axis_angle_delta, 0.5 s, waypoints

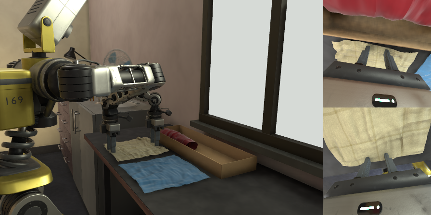R 347 66 19, 0 0 -100, -27 -96 0, 40. L 551 -1 19, 0 0 -100, -35 -94 0, 41. Base. Camera -297 -887 414, 70 69 -18, 71 -71 1

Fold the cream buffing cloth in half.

right position: 0.0 0.0 -0.7; rotation: 0.51 -0.86 -0.05 0.1
left position: 0.0 0.0 -0.7; rotation: -0.04 -0.94 -0.33 0.1; gripper: 3.8
base: 0.0 0.0 0.0
